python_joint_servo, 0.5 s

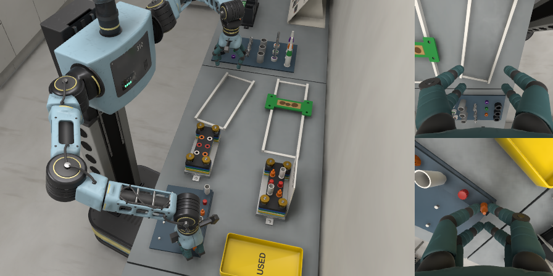R joints 87 57 -105 84 90 -72 63, 516 -341 35, 0 0 -100, 81 -58 0, 9, tips 18 -12 131, 19 13 131, -19 7 129, -19 -7 129. L joints 112 104 -104 140 -88 99 -128, 296 355 171, 0 0 -100, -96 -27 0, 67, tips 19 41 131, 19 -41 131, -19 -41 131, -19 41 131. Torso joints 726. Base. Camera 798 -768 1115, -31 58 -75, 88 47 1
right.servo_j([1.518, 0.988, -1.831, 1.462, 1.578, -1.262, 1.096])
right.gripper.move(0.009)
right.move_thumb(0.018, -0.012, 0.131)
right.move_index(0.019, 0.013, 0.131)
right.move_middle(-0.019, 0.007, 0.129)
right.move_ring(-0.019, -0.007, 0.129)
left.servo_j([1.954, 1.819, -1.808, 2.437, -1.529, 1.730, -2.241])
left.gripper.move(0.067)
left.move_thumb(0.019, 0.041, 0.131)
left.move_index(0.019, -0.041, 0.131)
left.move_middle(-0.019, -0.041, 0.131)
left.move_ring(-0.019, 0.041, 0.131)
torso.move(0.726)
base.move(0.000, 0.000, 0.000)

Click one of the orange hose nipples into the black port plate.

right.servo_j([1.599, 1.028, -1.787, 1.543, 1.594, -1.376, 1.077])
right.gripper.move(0.000)
right.move_thumb(0.018, -0.008, 0.129)
right.move_index(0.019, 0.006, 0.128)
right.move_middle(-0.019, 0.005, 0.128)
right.move_ring(-0.019, -0.005, 0.128)
left.servo_j([1.954, 1.821, -1.807, 2.438, -1.529, 1.730, -2.241])
left.gripper.move(0.068)
left.move_index(0.019, -0.043, 0.131)
left.move_ring(-0.019, 0.042, 0.131)
